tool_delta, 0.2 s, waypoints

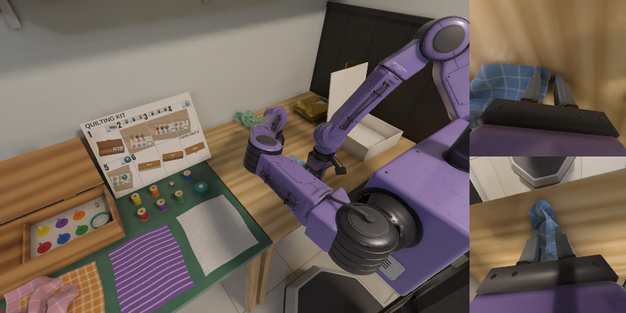R 286 653 584, 0 100 0, -84 0 -54, 30. L 148 704 765, 0 100 -5, -8 5 100, 28. Base. Camera 717, -1 67 74, 100 2 0

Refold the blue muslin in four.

R499499500 L500500502501500500500 B500500500
